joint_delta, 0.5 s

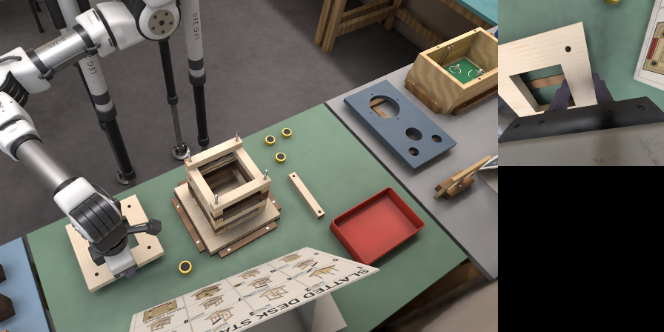R joints 90 82 -97 106 -99 86 -73, 627 -286 35, 0 0 -100, 100 -1 0, 42. Torso joints 661. Base. Camera 980 -242 841, -45 34 -83, 53 84 6

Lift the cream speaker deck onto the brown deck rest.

R500499498500498498500521 B500500500
